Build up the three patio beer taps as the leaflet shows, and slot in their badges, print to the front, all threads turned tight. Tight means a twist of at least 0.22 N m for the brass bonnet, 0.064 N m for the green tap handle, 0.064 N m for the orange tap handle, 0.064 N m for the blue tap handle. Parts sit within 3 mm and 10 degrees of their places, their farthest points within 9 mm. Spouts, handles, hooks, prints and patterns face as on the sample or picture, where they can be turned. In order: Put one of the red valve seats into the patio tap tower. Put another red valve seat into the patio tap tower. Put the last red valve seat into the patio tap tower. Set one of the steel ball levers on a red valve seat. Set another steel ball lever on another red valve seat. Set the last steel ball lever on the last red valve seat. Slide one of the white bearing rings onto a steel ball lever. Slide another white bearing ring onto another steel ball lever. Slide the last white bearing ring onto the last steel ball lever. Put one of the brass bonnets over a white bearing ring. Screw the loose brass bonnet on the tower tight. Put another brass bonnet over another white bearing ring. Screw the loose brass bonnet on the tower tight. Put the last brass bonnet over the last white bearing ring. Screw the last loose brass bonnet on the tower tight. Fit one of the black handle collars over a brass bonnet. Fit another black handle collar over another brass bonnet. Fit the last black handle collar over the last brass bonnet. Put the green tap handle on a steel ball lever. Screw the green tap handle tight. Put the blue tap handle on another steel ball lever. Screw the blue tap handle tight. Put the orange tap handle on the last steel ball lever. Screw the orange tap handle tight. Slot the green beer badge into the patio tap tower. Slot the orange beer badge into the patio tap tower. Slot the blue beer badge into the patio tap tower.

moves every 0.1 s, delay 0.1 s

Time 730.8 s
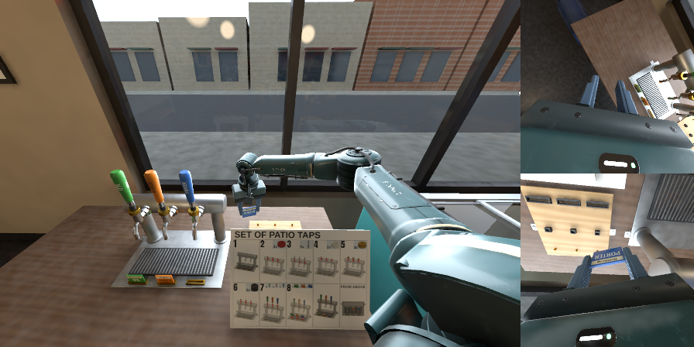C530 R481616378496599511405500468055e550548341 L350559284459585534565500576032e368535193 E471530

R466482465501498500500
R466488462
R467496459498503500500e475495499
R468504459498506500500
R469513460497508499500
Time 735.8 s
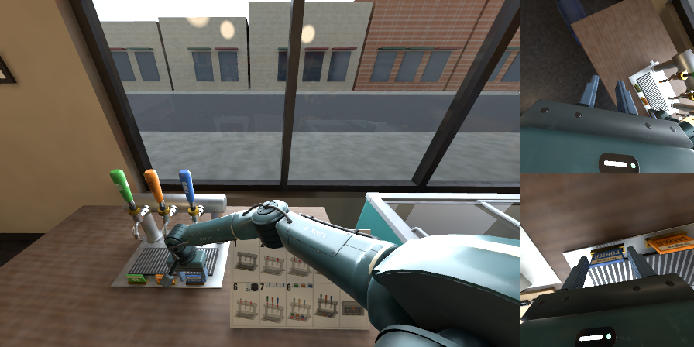C530 R437659339500600500400500502069e504574324 L350559284459585534565500576032e368534193 E471530

R500475494
R500472484
R499472472500500500540
R499471463500500500540
R499470460500500500538
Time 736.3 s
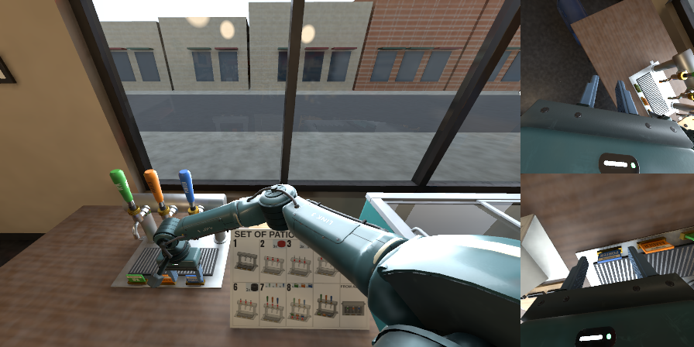C530 R437644328500600500400500502081e508566330 L350559284459585534565500576032e368534193 E471530

R500470461
R500473465499500499500
R500480475
R500488484
R500495493
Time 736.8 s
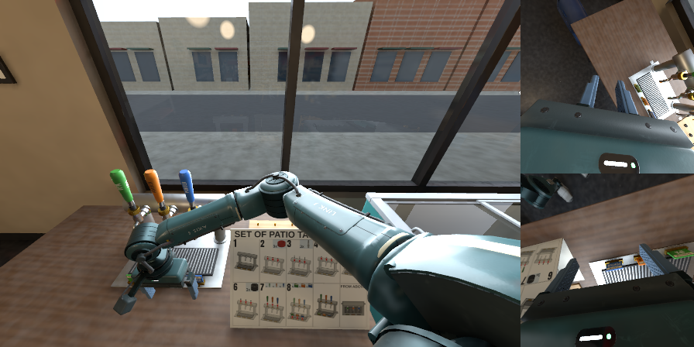C530 R437632312500600500400500502110e507560331 L350559284459585534565500576032e368534193 E471530

hold
hold
hold
hold
hold
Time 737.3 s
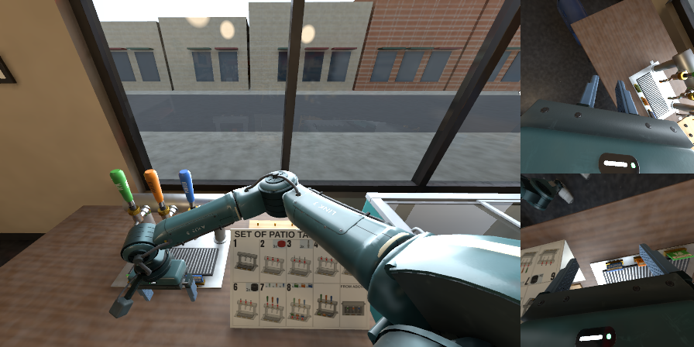C530 R436631311501600500400501502110e507560331 L350559284459585534565500576032e368534193 E471530

hold
hold
hold
hold
hold
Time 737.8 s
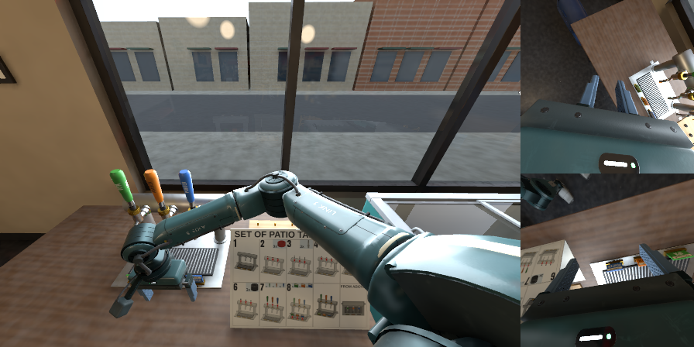C530 R436631311501600500400501502110e507560331 L350559284459585534565500576032e368534193 E471530

done
